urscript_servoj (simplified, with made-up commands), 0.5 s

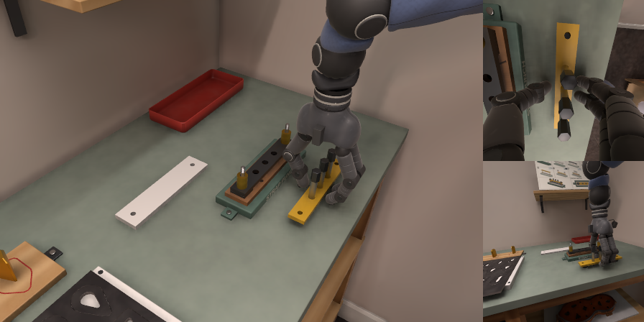R joints 138 44 -133 118 -72 26 -44, 651 -315 889, -4 -2 -100, -94 -33 5, 42, tips 0 -33 177, 15 32 178, -15 32 178. Torso joints 464. Base. Camera 297 172 1403, 60 -50 -62, -61 -79 4
servoj([2.3998, 0.7750, -2.3184, 2.0663, -1.2530, 0.4620, -0.7758])
rq_move(184)
set_thumb([0.000, -0.033, 0.177])
set_index([0.015, 0.032, 0.178])
set_middle([-0.015, 0.032, 0.178])
set_torso([0.464])
set_base([0.000, 0.000, 0.0000])

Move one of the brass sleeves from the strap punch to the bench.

servoj([2.3991, 0.7736, -2.3182, 2.0624, -1.2536, 0.4631, -0.7785])
set_index([0.015, 0.031, 0.178])
set_middle([-0.015, 0.031, 0.178])
set_base([0.000, 0.000, 0.0001])
